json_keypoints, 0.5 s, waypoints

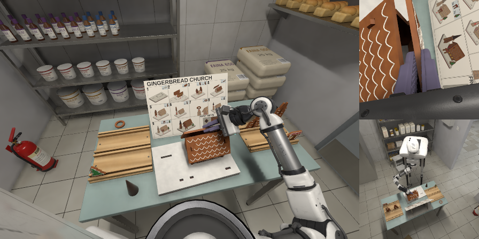R 649 46 166, -7 72 -69, 75 50 44, 8. Base. Head 19 47. Camera 245 26 638, 64 22 -73, 32 -95 0
{"arm": {"points": [657.6, -40.7, 248.5, 638.4, 39.0, 159.8, 659.3, 52.8, 172.1]}, "base": [0.0, 0.0, 0.000], "head": [0.331, 0.821]}

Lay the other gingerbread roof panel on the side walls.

{"arm": {"points": [656.7, -42.2, 250.4, 636.4, 36.2, 160.4, 661.2, 52.2, 174.7]}, "base": [0.3, -0.2, 0.001]}
